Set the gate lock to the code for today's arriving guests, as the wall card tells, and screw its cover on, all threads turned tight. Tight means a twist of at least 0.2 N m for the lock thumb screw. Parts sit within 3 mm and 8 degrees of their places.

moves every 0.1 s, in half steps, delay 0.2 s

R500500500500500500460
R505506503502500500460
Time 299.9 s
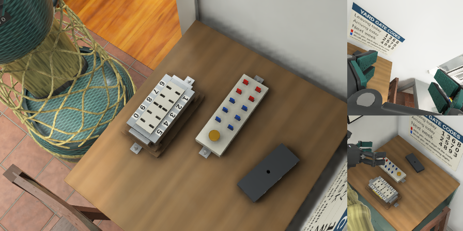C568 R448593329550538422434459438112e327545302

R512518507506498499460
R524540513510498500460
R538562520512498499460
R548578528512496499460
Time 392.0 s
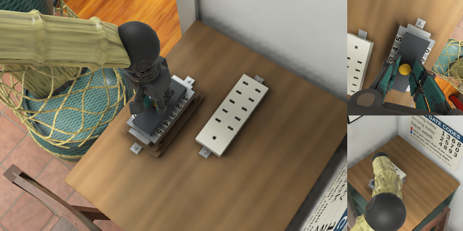C568 R469692333501600500414501552031e375565305

R500502502500488500500
R500502502500472500500
R500504500500444500500
R498502500500414500500
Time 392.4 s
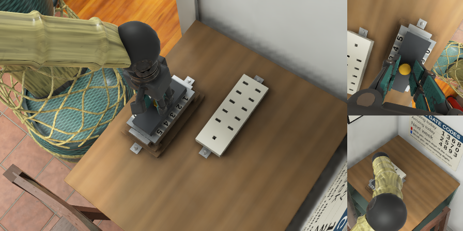C568 R469692333501600500411501546031e375565304

R498500500500400500500
R500500500500396500500
R500502500498394500500
R500502500498394500500
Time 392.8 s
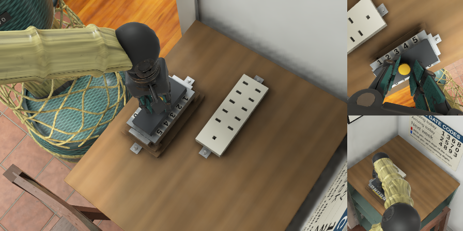C568 R469693333501600501402501482031e373574293

R500502502500394500500
R500500502500394500500
R500500500500394500500
R500500502500394500500
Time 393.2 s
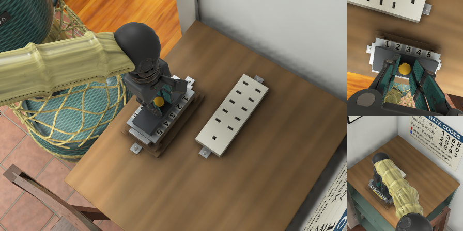C568 R469693333501600501445501416031e371585283

R500502502500394500500
R500502500500394500500
R500500500498396500500
R500500500498394500500
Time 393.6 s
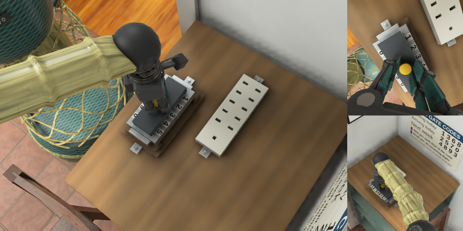C568 R469693333501600501523501403031e371596276

R500500502500394500500
R500502502500394500500
R500500500500396500500
R499500502500398500500
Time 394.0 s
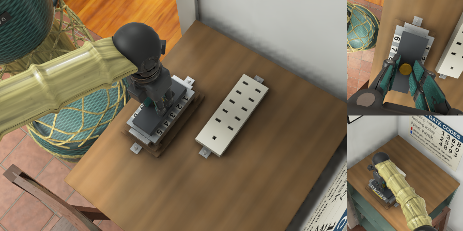C568 R469693333501600501586500450031e370605271

R500500500500400500500
R500502500500400500500
R500500500500400500500
R500500502500400500500
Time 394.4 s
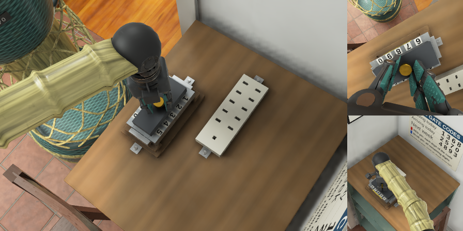C568 R469693333501600501597499525031e370612268

R500500502500398498500
R500500502500398498500
R500500500498400500500
R500500500498400500500
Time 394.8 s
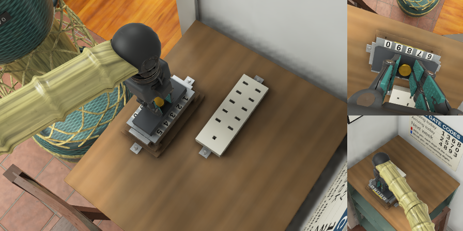C568 R469693333501600501551498586031e370618266

R500500502500412500500
R500500500500452500500
R500500500500484500500
hold
